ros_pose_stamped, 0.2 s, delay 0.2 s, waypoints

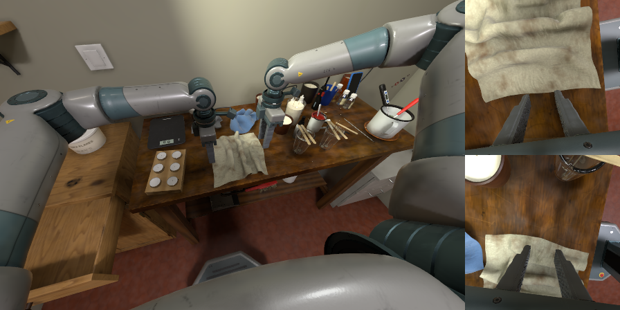R 535 -256 220, -4 2 -100, -100 5 4, 45. L 536 -36 194, 0 1 -100, -100 4 0, 45. Base. Head -14 50. Camera 131 -21 676, 62 -16 -77, -25 -97 0
right_pose: {position: {x: 0.5354, y: -0.2563, z: 0.2198}, orientation: {x: 0.690, y: -0.723, z: -0.021, w: 0.007}}
right_gripper: {position: 0.0447}
left_pose: {position: {x: 0.5356, y: -0.0358, z: 0.1943}, orientation: {x: -0.691, y: 0.722, z: 0.003, w: 0.000}}
left_gripper: {position: 0.0450}
base: {forward: 0.0000, left: 0.0000, turn_left: 0.000}
head: {pan: -0.251, tilt: 0.878}

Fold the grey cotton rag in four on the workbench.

right_pose: {position: {x: 0.5413, y: -0.2574, z: 0.2030}, orientation: {x: 0.653, y: -0.757, z: -0.002, w: 0.001}}
left_pose: {position: {x: 0.5391, y: -0.0510, z: 0.1814}, orientation: {x: -0.692, y: 0.722, z: -0.001, w: 0.001}}
base: {forward: 0.0001, left: -0.0001, turn_left: 0.000}
head: {pan: -0.251, tilt: 0.877}
